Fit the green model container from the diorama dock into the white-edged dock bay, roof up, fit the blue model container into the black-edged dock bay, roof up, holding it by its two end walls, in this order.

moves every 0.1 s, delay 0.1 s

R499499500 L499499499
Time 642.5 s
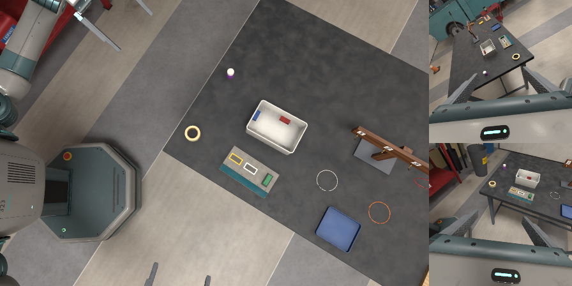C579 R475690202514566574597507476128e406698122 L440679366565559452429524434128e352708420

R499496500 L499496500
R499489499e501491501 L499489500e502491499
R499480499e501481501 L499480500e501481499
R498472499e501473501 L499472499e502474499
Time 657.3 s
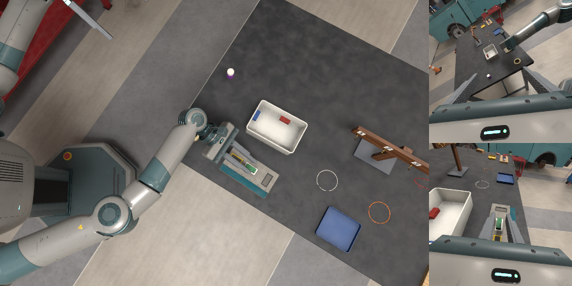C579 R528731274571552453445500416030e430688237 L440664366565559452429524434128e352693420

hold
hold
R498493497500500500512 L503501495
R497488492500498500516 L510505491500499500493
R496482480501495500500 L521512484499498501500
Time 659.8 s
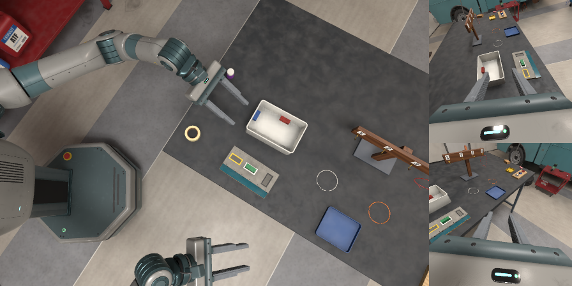C579 R519701209582557502503500400046e417671137 L521711311569558457444505417061e411717372

L546526468497495501496
L540523473
L533519478498497500500
L523512485499497500500
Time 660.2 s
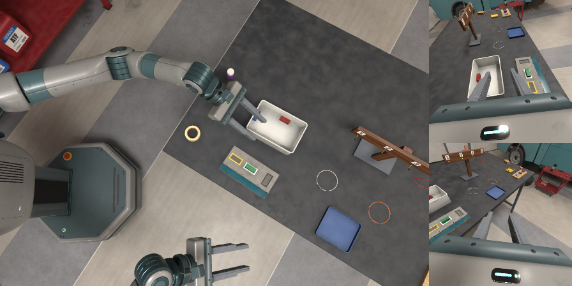C579 R519701209582557502503500400046e417671137 L536720301570558458448501415057e418717358

L515507491
L508503496
L504501498499499499500
hold
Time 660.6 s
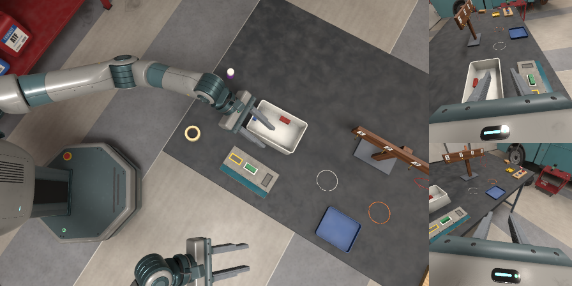C579 R519700209582557502503500400046e417671137 L541723298571558459449501414057e420716354

L499499500
L499499500500500500500
hold
hold
hold
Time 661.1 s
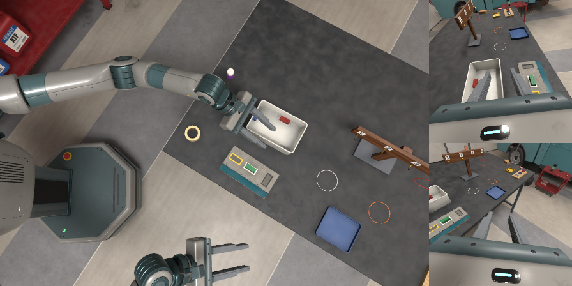C579 R519700209582557502503500400046e417671136 L542723297571557459450500414057e420716354

hold
hold
R499499501 L498498501
R499499502 L497497501
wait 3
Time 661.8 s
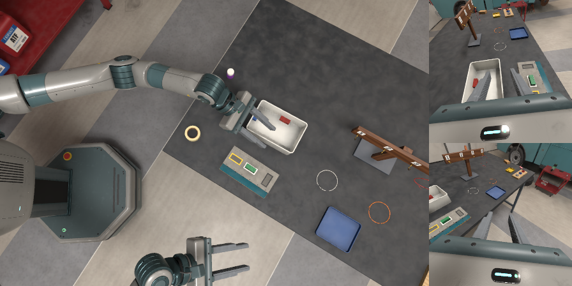C579 R519701210582557502503500400046e417671137 L541723298571557459450500414057e420716354

hold
L500505500500500500492
L501512500
L503521499
L504526498500500500492
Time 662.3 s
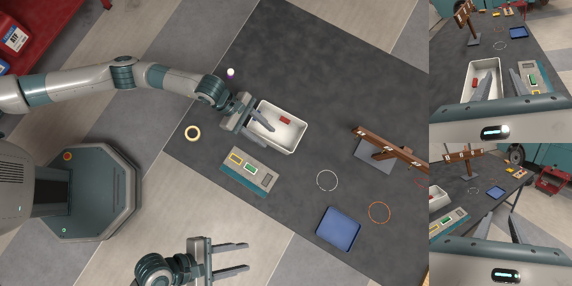C579 R519701210582557502503500400046e417671137 L542726298571557459450500414049e420718354

L503525499
L501519499500500500492
L499510500
L498504500500500500491
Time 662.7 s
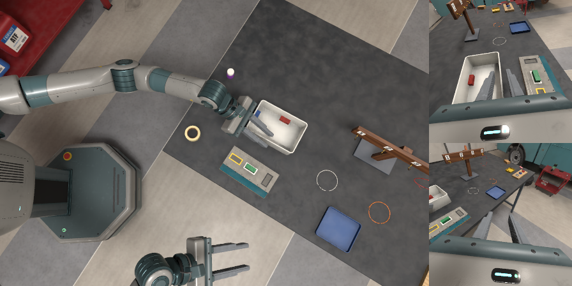C579 R519701210582557502503500400046e417671137 L543733297571558459450500414033e419721353

hold
L499499500500500500492
L499499500
L499499500500500500493
